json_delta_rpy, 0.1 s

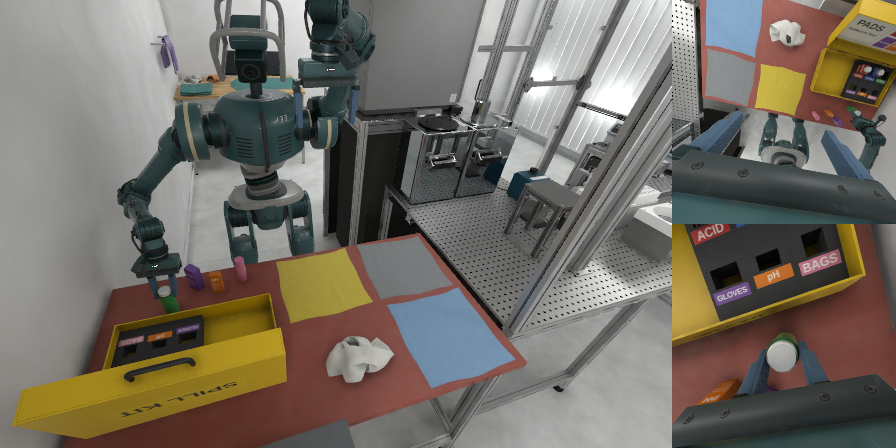R 369 -360 88, 26 -3 -96, -9 -100 0, 39. L 445 111 606, 0 0 -100, 0 -100 0, 110. Base. Camera 1117 -89 843, -75 26 -60, 30 95 4

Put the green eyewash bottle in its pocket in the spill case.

{"right": {"position": {"x": 1.0, "y": 0.0, "z": 10.5}, "grip": 0.24}}
